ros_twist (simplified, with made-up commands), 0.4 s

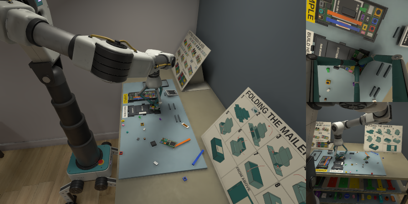R 497 -62 16, -2 -1 -100, 98 -20 -2, 11, tips 0 -11 166, 11 6 167, -10 6 167. Base. Camera 430 -807 633, 7 79 -61, 99 -11 -4

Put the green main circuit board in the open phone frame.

twist: {linear: {x: -0.010, y: -0.002, z: -0.008}, angular: {x: 0.02, y: -0.02, z: 0.20}}
gripper: {position: 0.000}
thumb: {thumb_x: 0.000, thumb_y: 0.000, thumb_z: 0.000}
index: {index_x: 0.000, index_y: 0.000, index_z: 0.000}
middle: {middle_x: 0.000, middle_y: 0.000, middle_z: 0.000}
cmd_vel: {linear: {x: 0.000, y: 0.000}, angular: {z: 0.000}}
